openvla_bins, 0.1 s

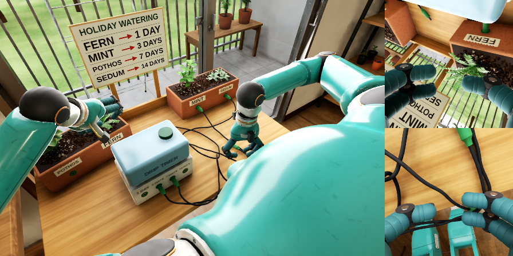R 162 92 710, 4 77 64, 96 -21 19, 26, tips 0 -22 129, 12 21 131, -12 21 130. L -241 -26 599, 4 4 100, -76 64 1, 26, tips 0 22 130, 12 -21 130, -12 -21 130. Base. Camera 616, -2 -72 -70

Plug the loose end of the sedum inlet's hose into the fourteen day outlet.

128 133 130 130 125 126 54 128 128 128 128 128 128 128 128 128 128 128 128 128 128 128 53 128 128 128 128 128 128 128 128 128 128 128 128
